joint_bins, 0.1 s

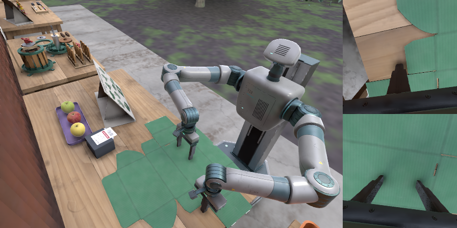R joints 99 22 -98 101 -83 84 -103, 581 -52 15, 0 0 -100, 0 -100 0, 95. L joints 94 35 -93 81 93 -90 45, 698 244 12, 0 0 -100, -1 -100 0, 0. Torso joints 511. Base. Camera 1055 445 868, -45 -61 -66, -83 56 5

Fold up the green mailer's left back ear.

128 128 128 128 128 128 128 189 129 126 128 128 129 127 129 0 128 128 128 128
